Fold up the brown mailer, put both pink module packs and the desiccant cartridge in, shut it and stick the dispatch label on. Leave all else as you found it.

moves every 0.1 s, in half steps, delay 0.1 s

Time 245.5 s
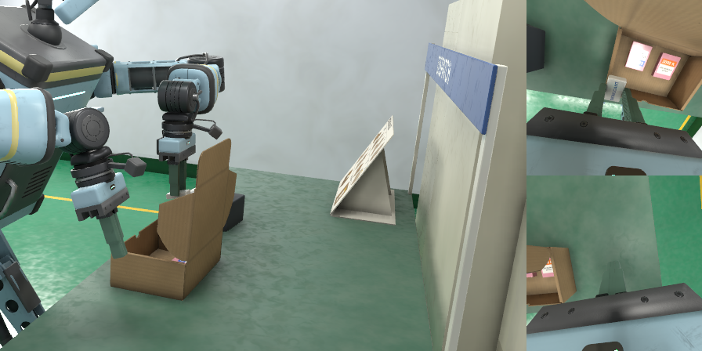C514 R447604500534594495484500401000e371543452 L456602590507600499477500403029e465541663

L469518432498502498500
L481512461
L493506484
hold
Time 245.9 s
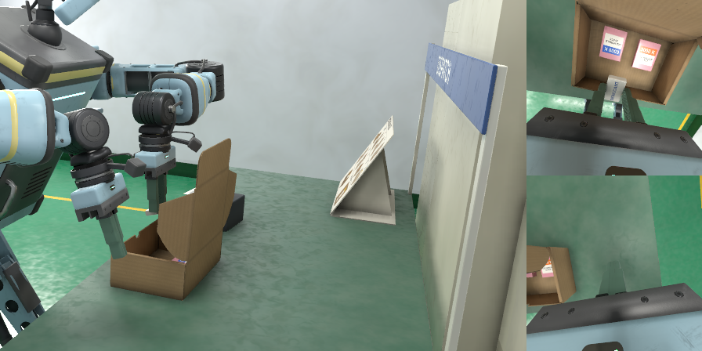C514 R447604500534594495484500401000e371543452 L450606577509600498476500403029e465543652

hold
hold
hold
L502526498
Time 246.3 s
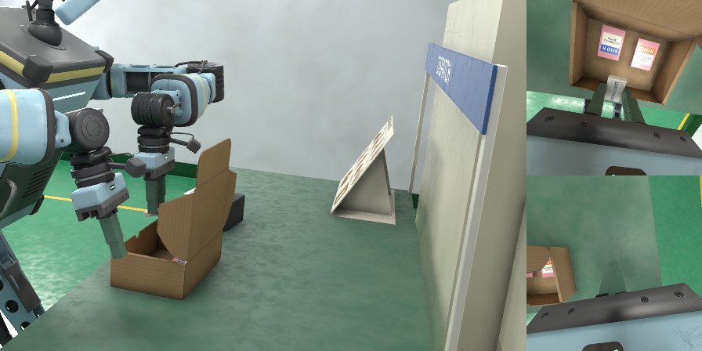C514 R447604500534594495484500401000e371543452 L451606577509600498476500403029e465543652

L507556497
L511580498e501540494
L511590496e500546492
L509580496e498544489
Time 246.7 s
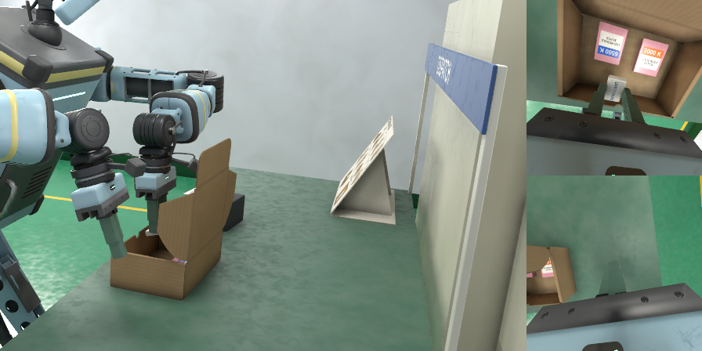C514 R447604500534594495484500401000e371543452 L453622577508600498476500403029e466552651

L505562497e497534493
L502546500
L502536500500500500511
L502520500
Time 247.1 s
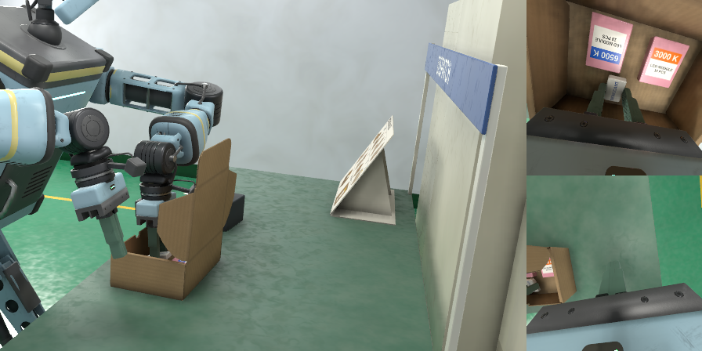C514 R447604500534594495484500401000e371542452 L453633576508600498477500403037e465558649

L500506500
hold
hold
hold
L500496500
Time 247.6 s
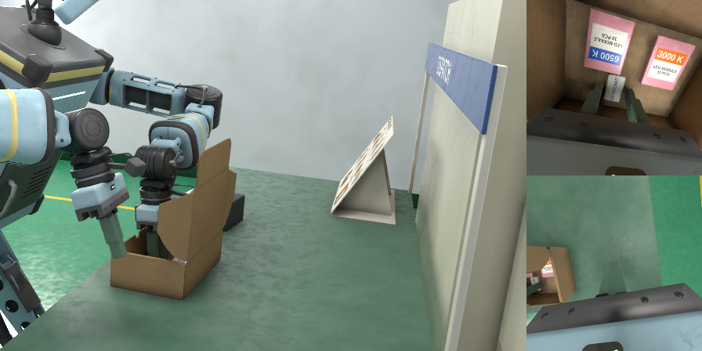C514 R447604500534594495484500401000e371542452 L453634576508600498477500403040e465559649

L498476500
L496450501
L491420502
L491400506500500500497e502438509
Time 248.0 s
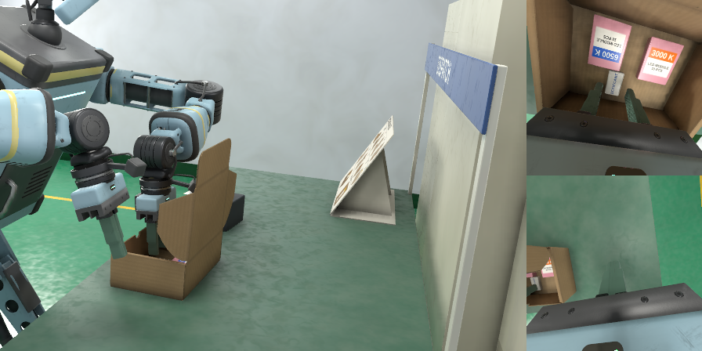C514 R447604500534594495484500401000e371542452 L452623577509600498476500403040e465553651

L505392524500500498500e502430531
L524396544499498494497e499434555
L542406564497496485497
L556414575497496477497
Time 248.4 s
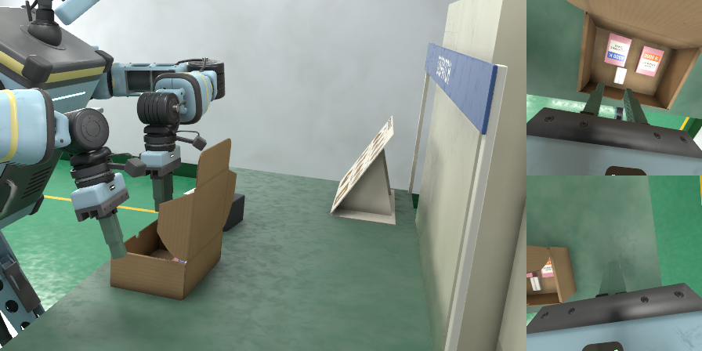C514 R447604500534594495484500401000e371543452 L457601586515599496478500403034e465539662

L562416578494494470497
L561414580495492466497
L559416579494492468497e467456591
L556422575495494474497e462462584
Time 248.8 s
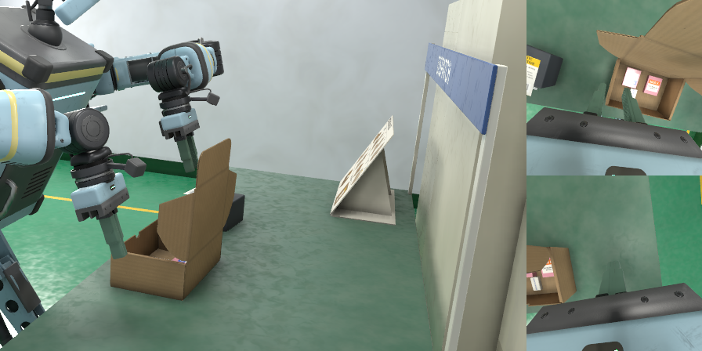C514 R447603500534594495484500401000e371542452 L470582603538592493483500402028e460529682

L545438558497498485497
L530458541499498494497
L516476520500498498497
L505494505502500500497
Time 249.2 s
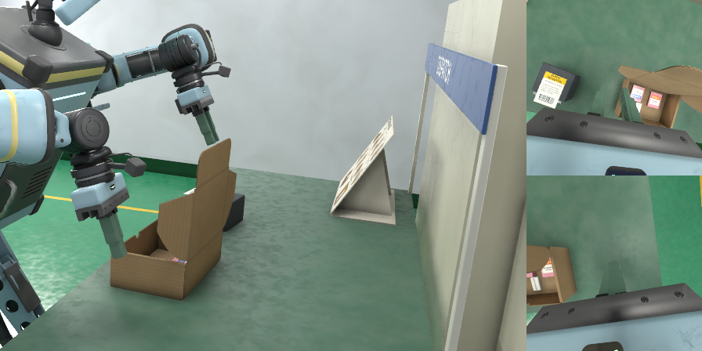C514 R447603500534594495484500401000e371543452 L477572613544589492484499401022e454525693

L500500498502500500497
L500502498500500500497
L500502500500500500497
L500502502500500500497
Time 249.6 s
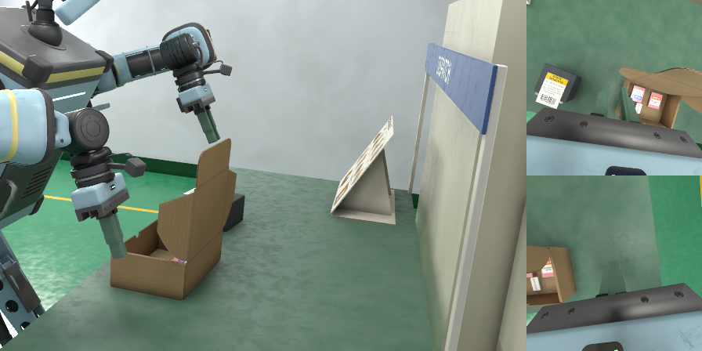C514 R447604500534594495484500401000e371543452 L477572612544589493484500401016e455525693

L500500500500500500497
L500500500500500500497
L500500500500500500497
L500500500500500500497
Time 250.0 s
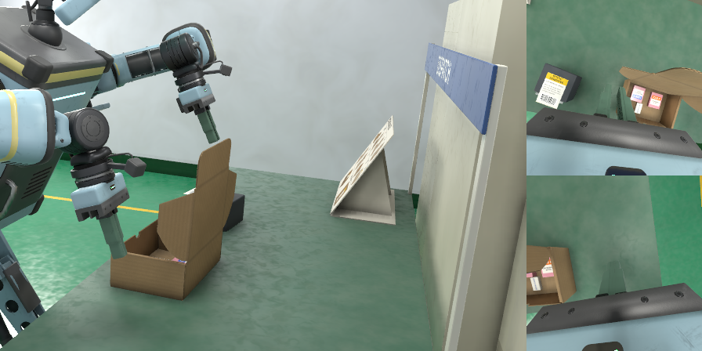C514 R447604500534594495484500401000e371543452 L477572613544589493484500401010e454525693

hold
L500500500500500500497
hold
B499500499
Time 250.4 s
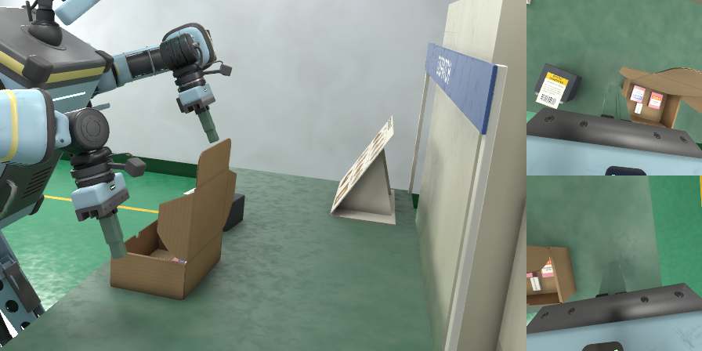C514 R447604500534594495484500401000e371543452 L477572613544589493484500401000e454525693

B497499490
R498500500 B493496474
B489494457
B486493447
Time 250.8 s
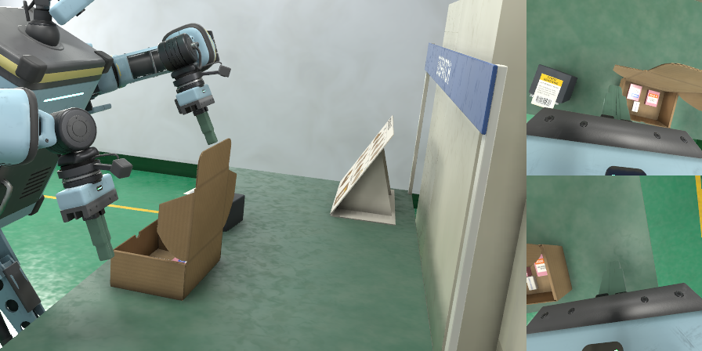C514 R437604493533594492477500403000e357543451 L475572603543589489477500403000e458526685

L496498497 B486493448
B488494457
B493497474
hold
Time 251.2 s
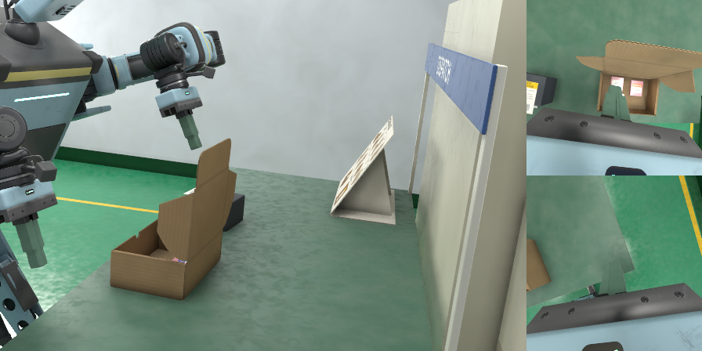C514 R416604482533594488465500406000e332543450 L468572586542589484465500406000e463525669

hold
hold
hold
hold
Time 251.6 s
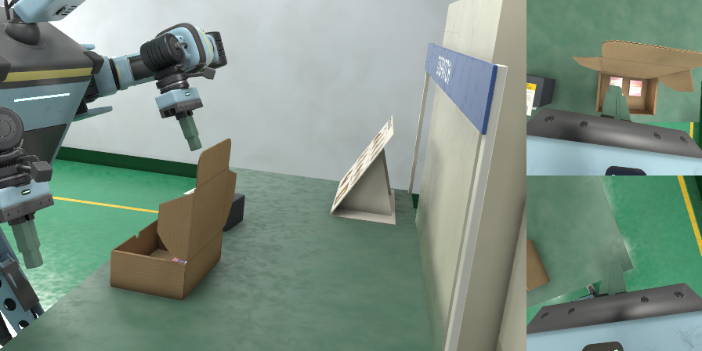C514 R418604482532594488465500406000e333543450 L469572587542589484465500406000e463525670

hold
hold
R506502522500500500540 L514482491502498509500
R513502546500500500540 L527464479504498521500
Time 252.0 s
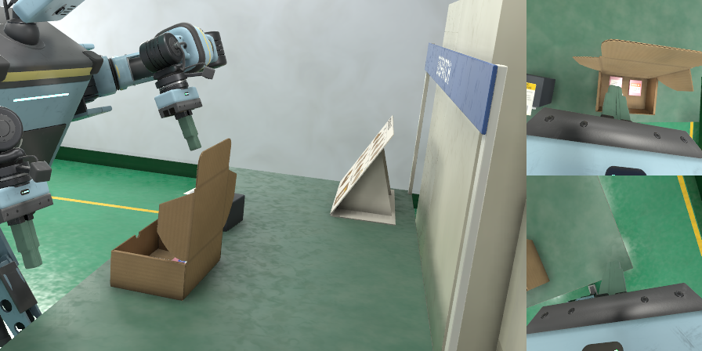C514 R418604484532594488465500406000e335542450 L470570586540590485465500406000e463525669

R523504568500498500540 L530456473508496538500
R530506582500496500540 L530456475512494553500
R533506586500494500534e603466517 L526458475510492559500
R532504584498494498500 L525466477511492555500
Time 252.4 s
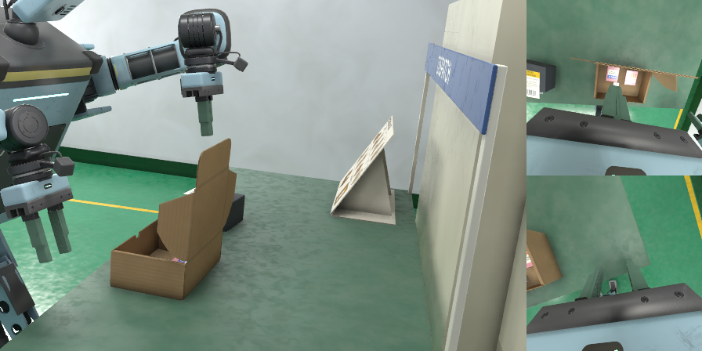C514 R424605501533594489468500405055e354536452 L476561580505600492470494405000e464524658

R528504581499494496500 L525468479510492553500
R530506592499492494500 L529476477509494545500e498496422
R533508607499492494500 L535484477507496534500e492490421
R536506615498492491500 L530490482504496519500e490488441
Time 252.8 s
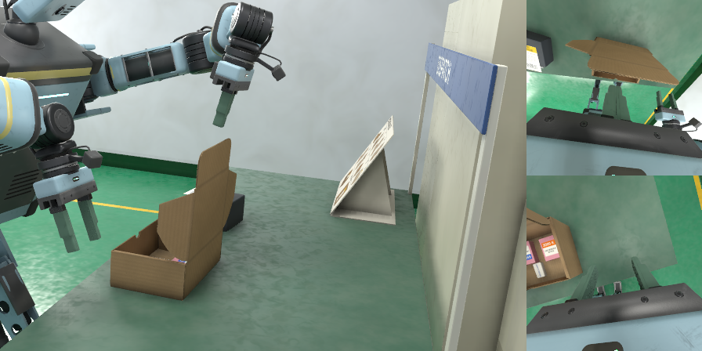C514 R430606521537592489473500404060e377532461 L482555575471596499476492403000e464524641

R537508618498492491500
R533514597 L504498501500498500500
R527524567500498498500
R524538531e540524535
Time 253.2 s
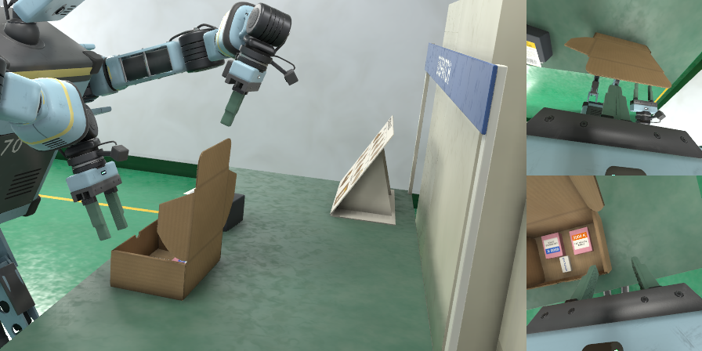C514 R437609542541591489476499403060e399534477 L484555575468595499478491403000e463523638

R523552509e523528517
R521558498
R521556496
R519556496 L500502500
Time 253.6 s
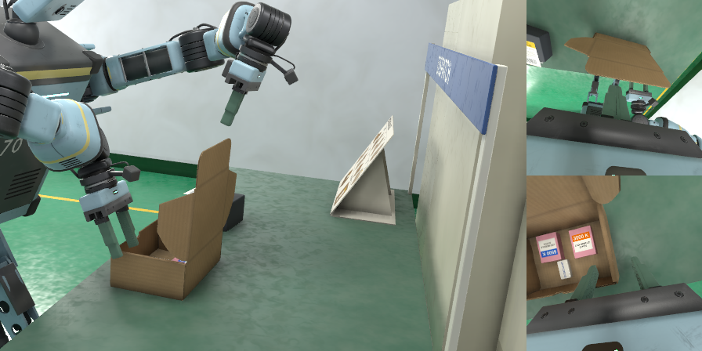C514 R442621543541591490476500403060e403541479 L484555574468595499478492403000e463523638

R517548497500500500460
R511532498500500500460
R504514499500500498460
R500502500500500500461
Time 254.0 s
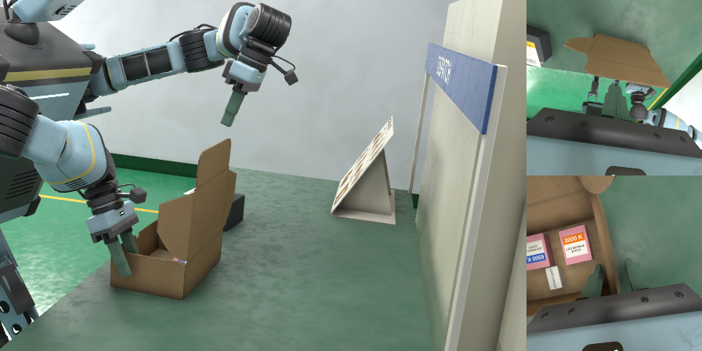C514 R445629543541591490476500403025e404546480 L484555574468595499478492403000e463523638

R500500500
R500500498500500500500
hold
hold
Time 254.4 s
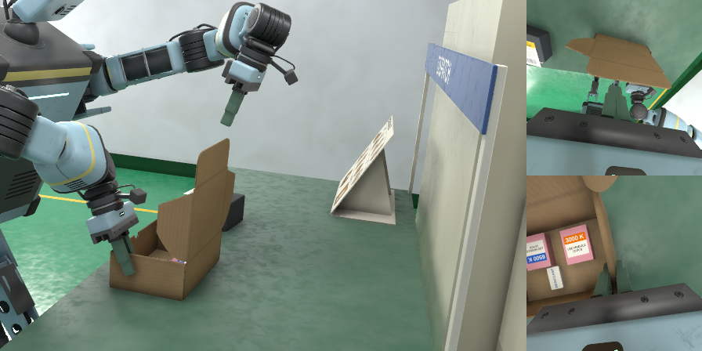C514 R445629543541591490476500403009e404546480 L484555574468595499478492403000e463523638

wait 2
L509520494500500508500
L515540489503500513500
L507544493504500511500
L496532499
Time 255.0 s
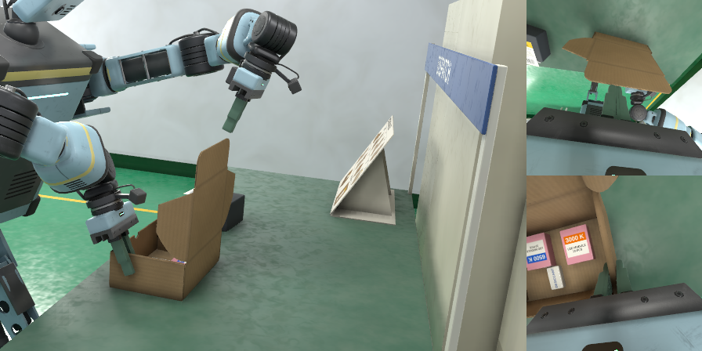C514 R445629543541591490476500403009e404546480 L486560573462593501478492403000e464528634

L483516505498500498500
L472506507497500493500
L461502510497498487500
L455502511496498481500
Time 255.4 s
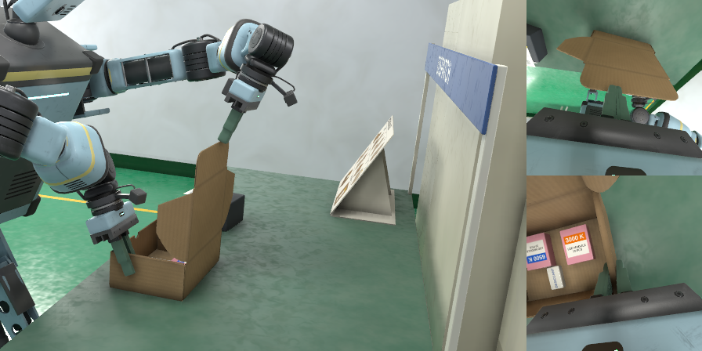C514 R445629543541591490476500403009e404546480 L481563574465594500478491403000e465528642

L452506513495500476500e498480559
L452508513495500476500
L457514512493498474500
L462520508491498472500
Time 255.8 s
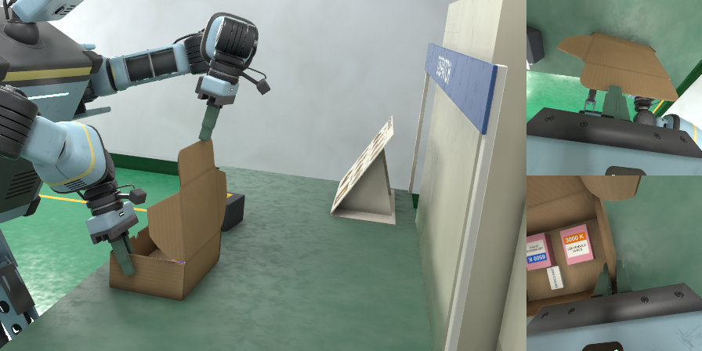C514 R445629543541591490476500403009e404546480 L471564576482598495477491403000e465524654

L472528507494500470500
L483536505494500470500
L491546502495498474500
L498554502496498481500
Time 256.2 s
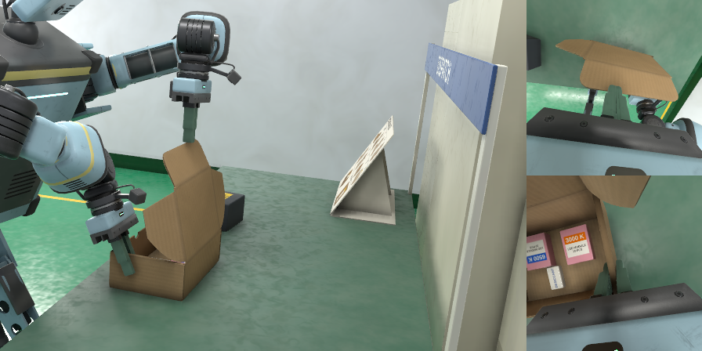C514 R445629543541591490476500403009e404546480 L464568578505599489476491403000e464523660

L502552500497500487500e503512505
L509550498498500491500e504514499
L521548496499500494500e507520497
L530544494e507520495
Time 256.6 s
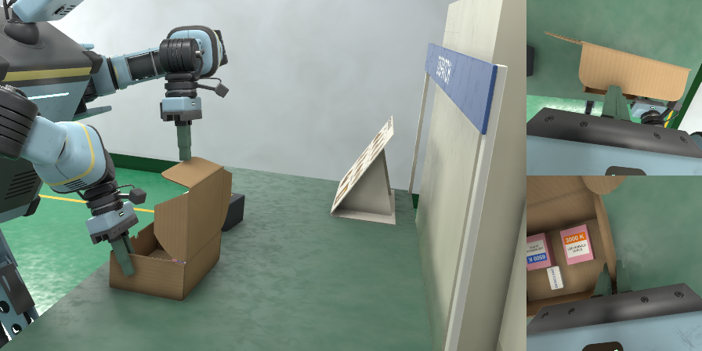C514 R445629543541591490476500403009e404546480 L465579578514598487476491403000e465526661

L528538493
L519536496
L517534497
L517528497
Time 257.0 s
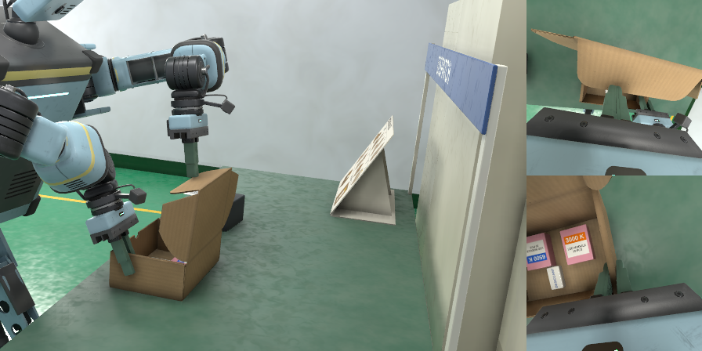C514 R445629543541591490476500403009e404546480 L469587577515598487476491403000e466530660

L503502507
L486472520
L488434536496500501500
L503412547489496504540e478470567
